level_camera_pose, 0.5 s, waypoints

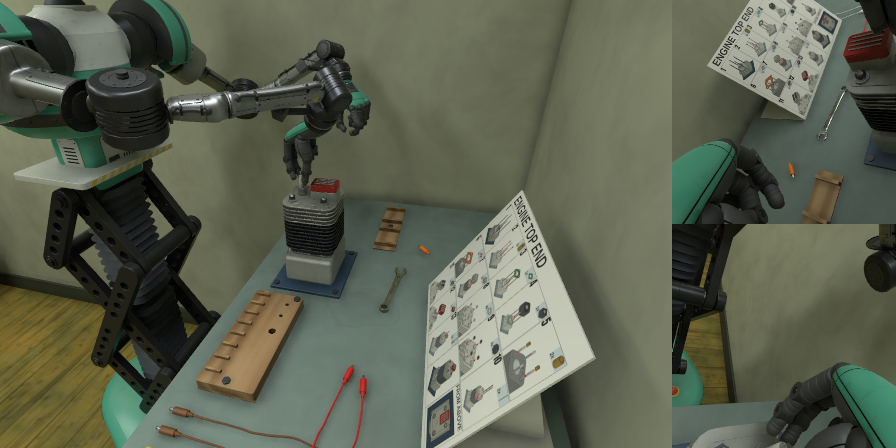R -82 328 797, 0 100 0, -60 0 80, 17, tips 15 31 125, 24 63 125, 7 63 125, -10 40 66, -21 39 60. L 30 304 1019, 0 100 2, -56 -2 83, 10, tips 18 -29 106, 18 -64 108, 7 -44 74, -10 -40 66, -21 -39 59. Base. Camera 582, -1 49 87, 100 1 0
R479582449500600500440500580017t500500500i500500500m500500500r500500500l500500500 L507576505500600502444498583010t500500500i500500500m500500500r500500500l500500500 B500500500

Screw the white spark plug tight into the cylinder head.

R480582449500600500440500580003t500508500i500493500m500493500r500500499 L508576505500600502444498583010t500501500
